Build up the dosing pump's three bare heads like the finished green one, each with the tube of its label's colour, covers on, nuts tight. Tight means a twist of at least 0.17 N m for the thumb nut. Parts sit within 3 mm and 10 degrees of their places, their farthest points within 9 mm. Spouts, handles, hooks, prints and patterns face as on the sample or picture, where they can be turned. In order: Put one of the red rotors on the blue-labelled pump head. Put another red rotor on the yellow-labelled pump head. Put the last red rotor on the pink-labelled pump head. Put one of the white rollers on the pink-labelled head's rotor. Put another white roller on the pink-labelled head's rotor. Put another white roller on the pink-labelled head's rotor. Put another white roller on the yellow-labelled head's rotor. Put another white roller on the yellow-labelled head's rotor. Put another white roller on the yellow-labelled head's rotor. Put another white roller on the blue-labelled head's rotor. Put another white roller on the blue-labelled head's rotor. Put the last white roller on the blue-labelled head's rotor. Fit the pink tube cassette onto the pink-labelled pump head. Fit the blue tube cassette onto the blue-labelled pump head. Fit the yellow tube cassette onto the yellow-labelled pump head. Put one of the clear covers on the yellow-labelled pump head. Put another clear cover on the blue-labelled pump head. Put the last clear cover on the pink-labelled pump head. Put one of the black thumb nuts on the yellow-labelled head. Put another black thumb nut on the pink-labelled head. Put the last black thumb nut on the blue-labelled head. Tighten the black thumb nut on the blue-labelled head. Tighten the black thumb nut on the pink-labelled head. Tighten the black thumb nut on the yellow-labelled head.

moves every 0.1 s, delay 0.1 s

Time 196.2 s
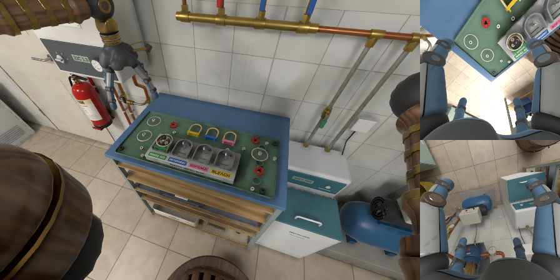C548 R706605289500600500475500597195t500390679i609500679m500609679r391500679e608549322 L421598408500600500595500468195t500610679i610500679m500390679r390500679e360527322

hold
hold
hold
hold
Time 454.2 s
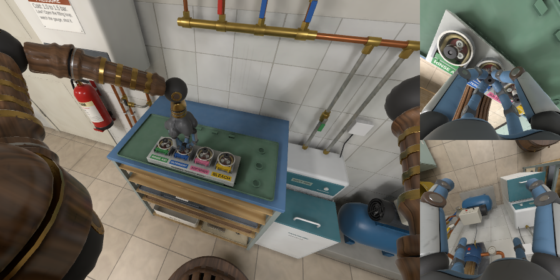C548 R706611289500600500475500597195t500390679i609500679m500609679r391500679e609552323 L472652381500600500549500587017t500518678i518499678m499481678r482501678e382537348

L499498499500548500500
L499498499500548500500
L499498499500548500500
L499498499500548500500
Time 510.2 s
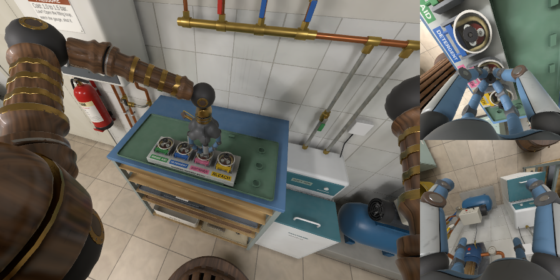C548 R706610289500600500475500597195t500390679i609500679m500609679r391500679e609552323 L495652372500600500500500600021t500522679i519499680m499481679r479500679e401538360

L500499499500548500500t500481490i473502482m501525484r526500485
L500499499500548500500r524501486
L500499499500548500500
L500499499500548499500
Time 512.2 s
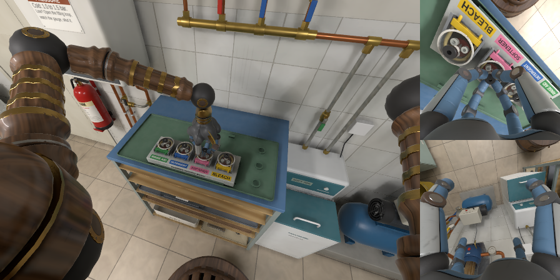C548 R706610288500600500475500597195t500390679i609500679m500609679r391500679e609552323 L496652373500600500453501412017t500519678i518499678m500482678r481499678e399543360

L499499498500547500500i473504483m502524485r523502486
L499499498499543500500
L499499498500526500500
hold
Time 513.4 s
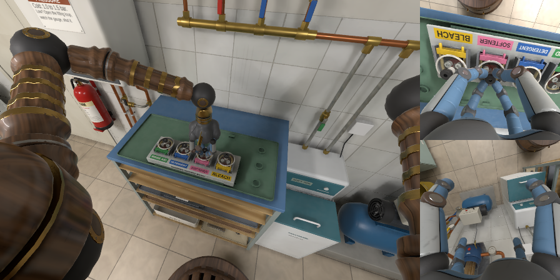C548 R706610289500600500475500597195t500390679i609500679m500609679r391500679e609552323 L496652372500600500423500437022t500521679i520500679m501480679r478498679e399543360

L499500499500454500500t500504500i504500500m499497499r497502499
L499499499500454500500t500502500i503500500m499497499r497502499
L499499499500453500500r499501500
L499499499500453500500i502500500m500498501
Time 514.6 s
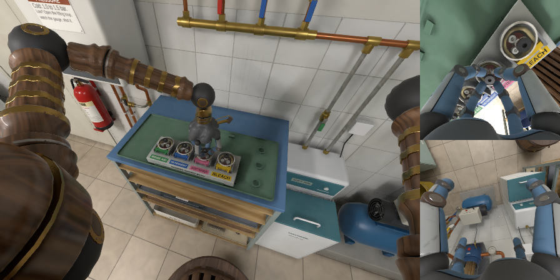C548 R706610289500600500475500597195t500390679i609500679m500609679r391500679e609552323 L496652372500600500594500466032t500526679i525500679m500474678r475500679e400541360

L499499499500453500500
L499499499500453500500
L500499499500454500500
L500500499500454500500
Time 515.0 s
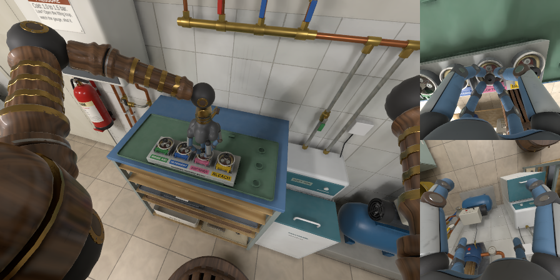C548 R706610289500600500475500597195t500390679i609500679m500609679r391500679e609552323 L495652372500600500594500535032t500526679i525500679m500474678r475500679e400540360

L499500499500454500500e503504502
L499499499500453500500
L499499499500453500500
L499499499500454500500
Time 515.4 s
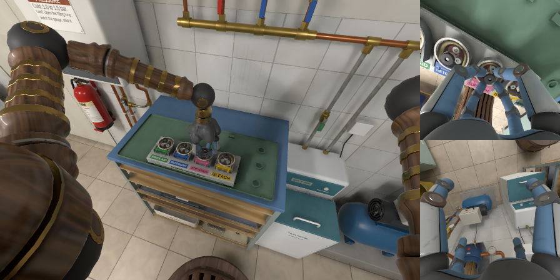C548 R706611289500600500475500597195t500390679i609500679m500609679r391500679e609552323 L495652372500600500548500588032t500526679i525500679m500474678r475500679e400540360

L500500499500454500500
L500500499500454500500
L500499499500453500500
L499499499500453500500
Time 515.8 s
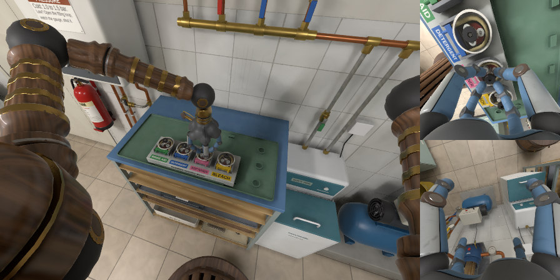C548 R706611289500600500475500597195t500390679i609500679m500609679r391500679e609552323 L496652372500600500480500598032t500526679i525500679m500474678r475500679e401539360

L499499499500454501500
L499499499500454501500
L499499499500454500500
L499500499500458500500
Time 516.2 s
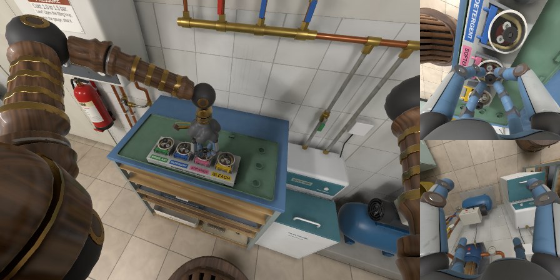C548 R706611289500600500475500597195t500390679i609500679m500609679r391500679e609552323 L495652372500600500421500562032t500526679i525500679m500474678r475500679e402537360

L499500499500475500500
hold
L500499499500499500500
hold
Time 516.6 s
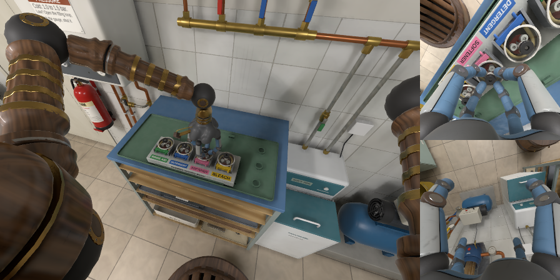C548 R706611289500600500475500597195t500390679i609500679m500609679r391500679e609552323 L495652372500600500406500535032t500526679i525500679m500474678r475500679e402536360

hold
L499499499500506500500t500497500i497500500m500502500r503500500
L499499499500514500500t500496500i496500500m500504500r505500500
L499500499500528499500t500496500i495500500r505500500
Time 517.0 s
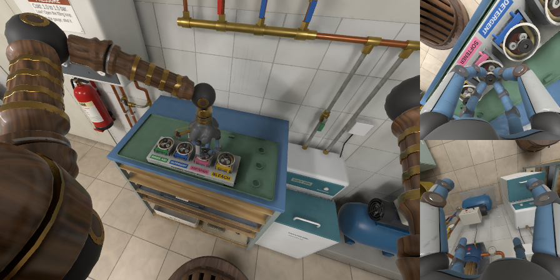C548 R706611289500600500475500597195t500390679i609500679m500609679r391500679e609552323 L495652372499600500409500541030t500524679i524500679m500475679r476500679e402536360

L499500499500541499500t500496500i495500500m500504500r505500500
L499500499501546500500t500501500i495500500m500504500r500500499
L500499499501548500500t500501500i495500500m500504500r500500499
L500499499500548500500i500501500m500505500
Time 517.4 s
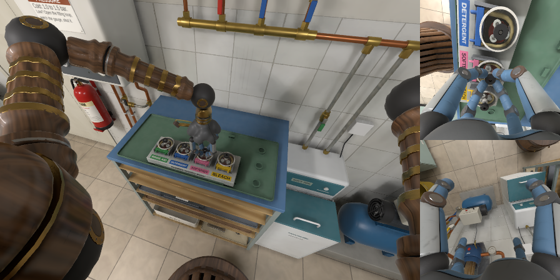C548 R706611289500600500475500597195t500390679i609500679m500609679r391500679e609552323 L495652372500600500448500585023t500522679i519499679m500480679r479500679e401537360

L499499499500548500500i500501499m500505500
L499500500500548500500t500498499i496501498m500501499r502500499
L499500500500548500500t500491496i485501493m501511494r512500495
L500500500500548500500t500485492i476501487m501520487r521500489
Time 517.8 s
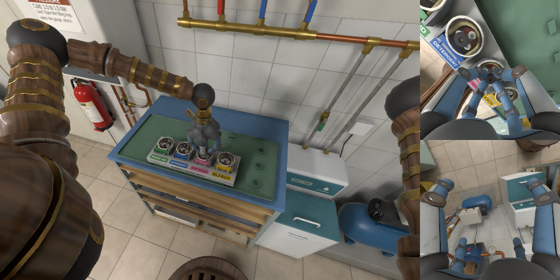C548 R706611289500600500475500597195t500390679i609500679m500609679r391500679e609552323 L495652372500600500518500598022t500522679i520499679m499481679r479500678e401539360

L500500499501548500500t500483490i472501483m501526483r525500485
L500499499501548499500
L500499499500548500500t500485491
L501499499500548500500i473500483
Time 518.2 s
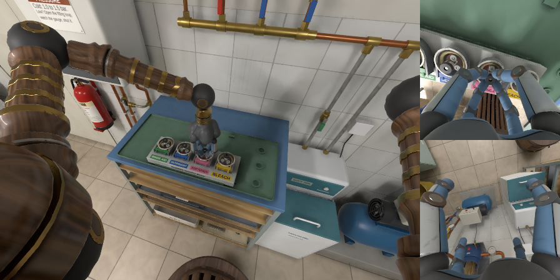C548 R706611289500600500475500597195t500390679i609500679m500609679r391500679e609552323 L495652372500600500579500562017t500520678i518499679m500483678r481500678e400540360

L501499499500548500500
L501499498500548500500r523501486
L501499498500548500500
L500499498500548499500
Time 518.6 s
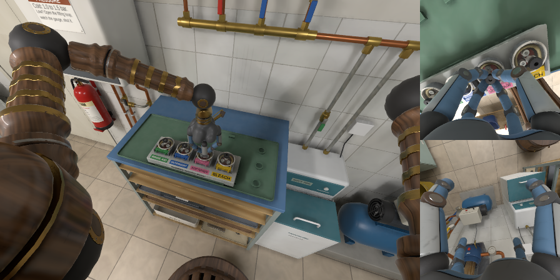C548 R706611289500600500475500597195t500390679i609500679m500609679r391500679e609552323 L495653373499600501600501494017t500520677i518499679m500483678r481500678e401540360

L500499498499548499500
L501499498499548500500
L501499497500548500500
L500499497500548500500
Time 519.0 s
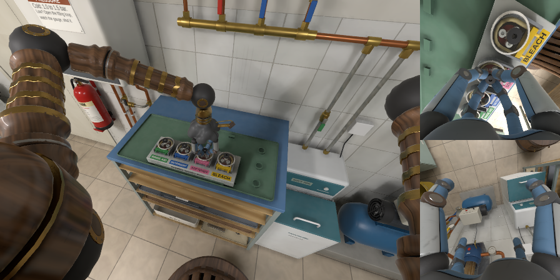C548 R706611288500600500475500597195t500390679i609500679m500609679r391500679e609552323 L495653373500600500570500429017t500520677i518499679m500483678r481500678e400541360

L500499497500548500500
L500499497500548500500
L500499497500548500500
L500499497499548500500
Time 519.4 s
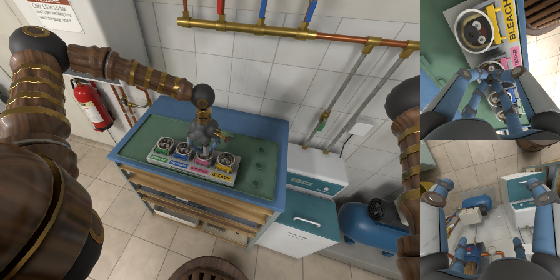C548 R706611288500600500475500597195t500390679i609500679m500609679r391500679e609552323 L495653373500600501505501400017t500520677i518499679m500483678r481500678e399542360

L499499497499548501500
L499499497500548500500
L499499497500548500500t500486492i473499483m502525484
L499499497500548500500
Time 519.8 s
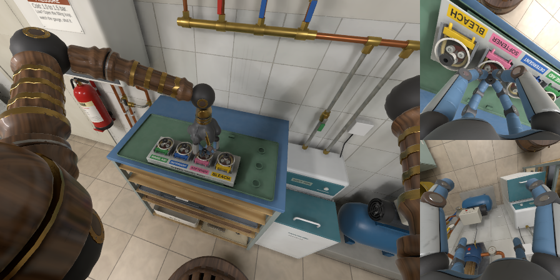C548 R706611288500600500475500597195t500390679i609500679m500609679r391500679e609552323 L495653372500600500438501422017t500520677i518499679m500483678r481500678e399543360

L499499498500543501500
L499499498500525501500
L499499498500508500500
hold
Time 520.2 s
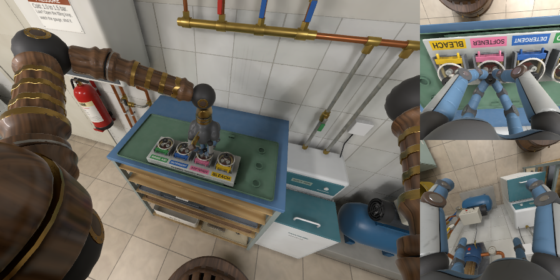C548 R706611288500600500475500597195t500390679i609500679m500609679r391500679e609552323 L496653373500600500408500461017t500520677i518499679m500483678r481500678e399543360

hold
L498499498500497501500t500490494i481499489m501518489r517501490
L498499498500493501500t500497498i494500497m500505497r505500497
L498499498500484500500t500501500i501500500m500499500r499500500
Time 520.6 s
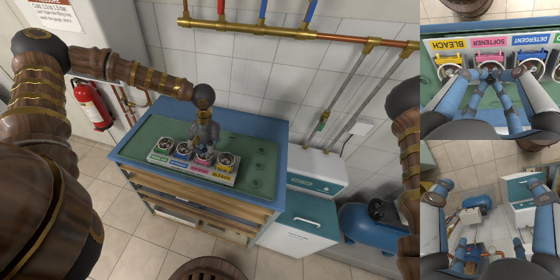C548 R706611288500600500475500597195t500390679i609500679m500609679r391500679e609552323 L496653372500600500409500459018t500520677i518499679m500482678r481500678e399543360

L498499498500475500500t500501500i501500500m500499500r499500500
L499499498500465500500t500502500i502500500m500499500r499501500
L499500499500457500500t500503500i502499499m499499499r498501499
L499500499500454500500i503499499m499498499r498501499
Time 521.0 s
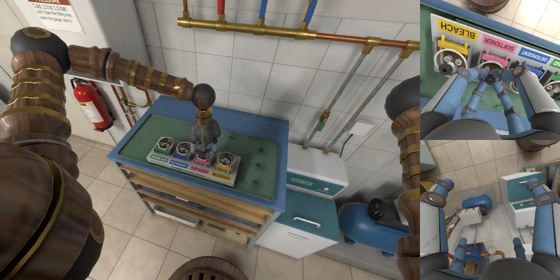C548 R706611289500600500475500597195t500390679i609500679m500609679r391500679e609552323 L496652372500600500434500425023t500522678i520499679m501479679r478499678e399543360

L499499499500453500500t500501500
L499499499500453500500t500499500i501500500
L499499499500453500500t500499500
L499500499500453499500
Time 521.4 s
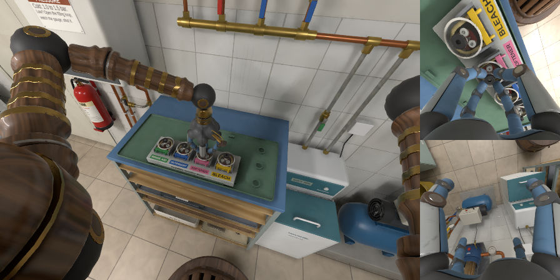C548 R706611289500600500475500597195t500390679i609500679m500609679r391500679e609552323 L495653372499600500499500400026t500523678i522498678m500477678r476500677e400542360

L500500499500453499500m500501500
L500499499500453500500
L499499500500453500500
L499499499501453500500
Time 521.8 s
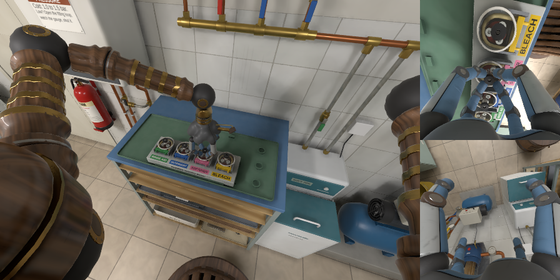C548 R706611289500600500475500597195t500390679i609500679m500609679r391500679e609552323 L496653372500600500565500424025t500523678i522498679m500478678r476500678e400542360

L499499499501454500500
L500499499500454500500
L500499499500453500500
L499499499500453500500t500501500i503501500m500497500r499500500
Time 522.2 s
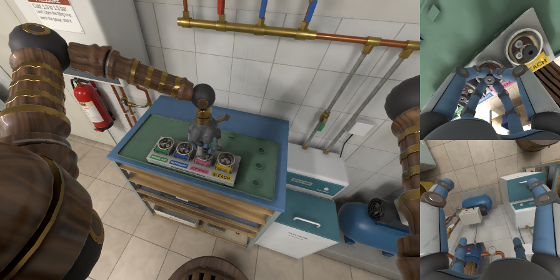C548 R706611289500600500475500597195t500390679i609500679m500609679r391500679e609552323 L496653372500600500599500484025t500523678i522499679m500478678r476500678e400541360

L499499499500453500500t500502501r499500501
L499500499500453500500
L500500499500453500500t500502501r499500501e502504502
L500499499500453500500
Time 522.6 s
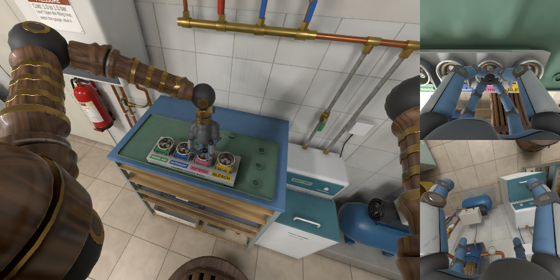C548 R706611289500600500475500597195t500390679i609500679m500609679r391500679e609552323 L495653372500600500585500553030t500524678i525499679m500475678r475500678e400540360

L499499499501453500500
L499499499501454500500
L499499499500454500500m500499500
L499500499500453500500
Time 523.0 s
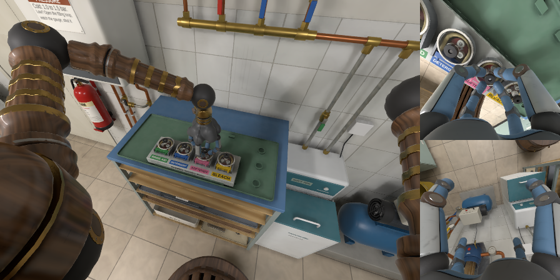C548 R706611289500600500475500597195t500390679i609500679m500609679r391500679e609552323 L495653372500600500530500595031t500525679i525499679m500475678r475500679e401540360

L500500499500453500500
L500499499500454500500
L499499499500467500500
L499500499500486500500
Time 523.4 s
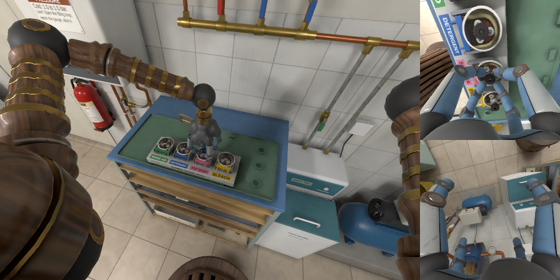C548 R706611289500600500475500597195t500390679i609500679m500609679r391500679e609552323 L495653372500600500463500593032t500525679i525500679m500474678r475500679e401539360

hold
hold
L499499499500506500500t500499500i499500500
L499499499500514500500t500495500i495500500m500504500r504500500
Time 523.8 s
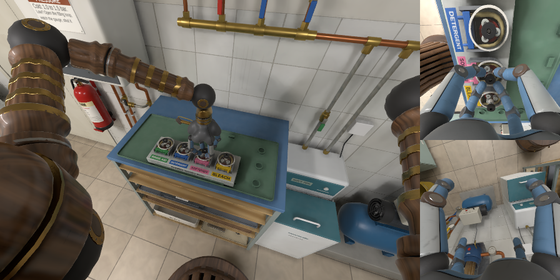C548 R706611289500600500475500597195t500390679i609500679m500609679r391500679e609552323 L495653372500600500458500591032t500525679i525500679m500474678r475500679e401539360

L500499499500528500500
L500499499500541499500t500495500i495501500r505500500
L500499499500547499500t500500499i495501500m500504500r505500500
L499500499500548500500i500501499m500504500r505500500
